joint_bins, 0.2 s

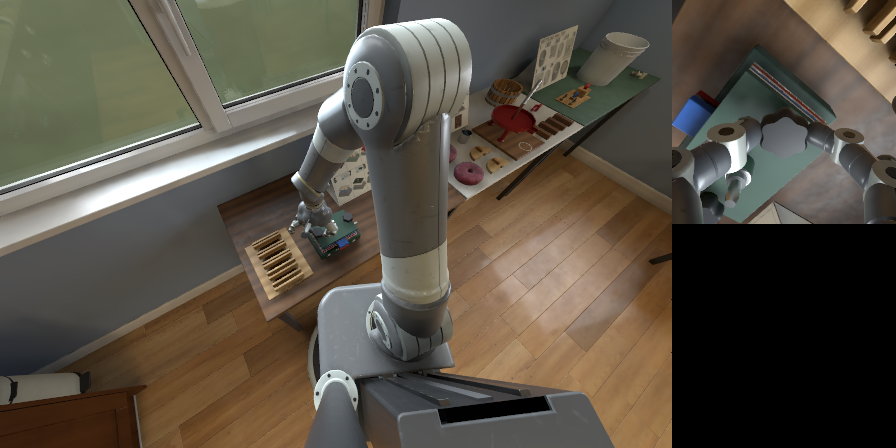R joints -15 24 12 130 -19 31 -36, 418 180 867, 0 0 -100, 43 90 0, 35, tips 0 -30 175, 30 94 177, 0 28 177, -30 95 176. Torso joints 752. Base. Camera 7 150 1605, 51 -5 -86, -9 -100 0

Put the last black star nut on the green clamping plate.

110 127 108 128 146 127 196 34 128 128 128 128 128 128 128 128 128 128 128 128 128 128 128 128
